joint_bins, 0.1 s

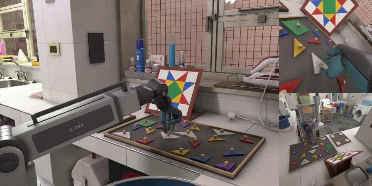R joints 34 103 60 15 -69 -26, 597 -302 914, 0 0 -100, 99 -17 0, 22, tips 15 29 122, 23 66 123, 6 66 123, -8 32 78, -18 32 71. Torso joints 496. Base. Camera -388 -659 1307, 87 44 -21, 44 -90 -3

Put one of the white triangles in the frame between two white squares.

128 126 128 128 130 128 61 128 128 128 128 128 128 128 128 128 128 128 128 128 128 128 128 128 128 128
